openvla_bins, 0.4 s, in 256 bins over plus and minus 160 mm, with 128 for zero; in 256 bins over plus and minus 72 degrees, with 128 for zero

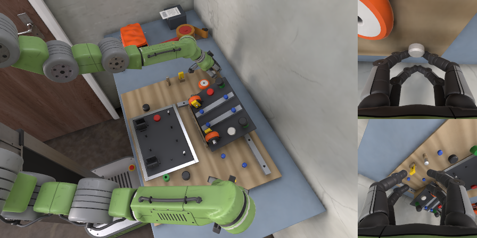R 145 222 643, 19 21 96, -93 -28 24, 40, tips 18 -28 146, 18 28 146, -18 28 146, -18 -28 147. L 189 -253 1059, 62 20 76, -34 -81 49, 24, tips 18 17 146, 18 -23 146, -18 -4 146, -18 6 146. Base. Camera 856, -8 -49 -87

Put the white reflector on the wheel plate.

128 128 128 128 128 128 81 128 128 128 128 128 128 128 128 128 128 128 128 126 118 111 128 128 128 19 128 134 131 128 120 132 128 120 133 128 136 134 128 128 128
